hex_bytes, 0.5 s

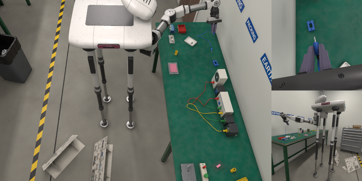R 690 1335 1378, 12 83 -54, -98 1 -20, 11. Base. Camera 2375, 3 86 51, 100 -3 0

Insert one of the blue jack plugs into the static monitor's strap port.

BAD84535193F811636FFF800800800
